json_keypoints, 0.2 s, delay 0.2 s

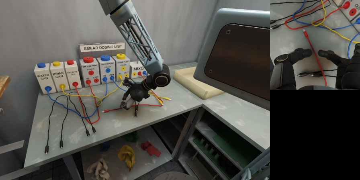R 561 42 863, 56 35 -75, 65 -75 13, 18, tips 0 -22 158, 30 125 157, 0 20 160, -30 122 159. Camera 119 391 1332, 59 -58 -56, -67 -74 7
{"arm": {"points": [493.5, 0.7, 953.4, 548.3, 56.7, 860.5, 572.9, 28.0, 865.5], "thumb": [0.0, -21.8, 157.6], "index": [30.3, 124.6, 156.9], "middle": [0.0, 19.6, 159.6], "ring": [-30.3, 122.0, 159.4]}}

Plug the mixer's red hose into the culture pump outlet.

{"arm": {"points": [544.1, 35.6, 946.9, 566.9, 98.0, 845.2, 600.2, 80.9, 849.2], "thumb": [0.0, -22.4, 157.9], "index": [30.3, 124.6, 156.8], "middle": [0.0, 19.7, 159.9], "ring": [-30.3, 125.9, 155.6]}}
